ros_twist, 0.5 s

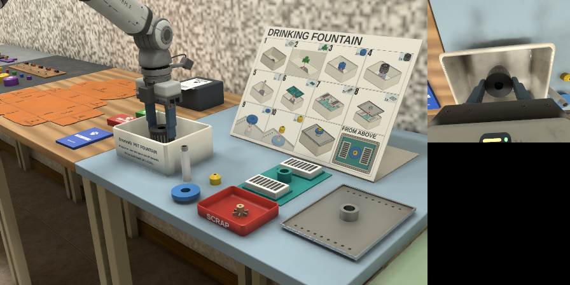R 635 253 68, -1 0 -100, 19 -98 0, 58. Camera 150 -690 444, 52 77 -37, 82 -57 -6

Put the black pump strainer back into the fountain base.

twist: {linear: {x: 0.000, y: -0.001, z: -0.025}, angular: {x: 0.00, y: 0.00, z: 0.00}}
gripper: {position: 0.048}
